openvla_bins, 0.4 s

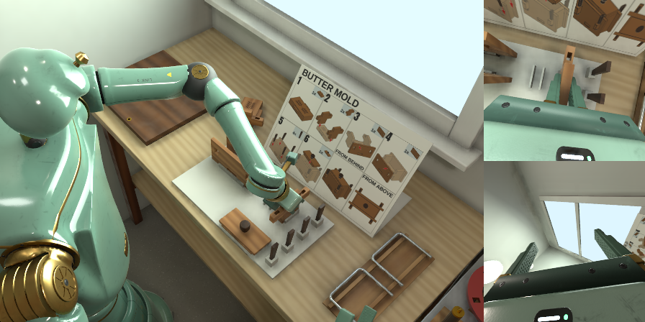R 177 240 714, 43 -90 -2, 50 22 83, 110. L 130 107 1237, 37 31 88, 67 56 -48, 15. Base. Camera 1079, 1 -65 -76

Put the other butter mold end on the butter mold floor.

128 128 128 128 128 128 255 129 118 116 128 128 128 1 128 128 128
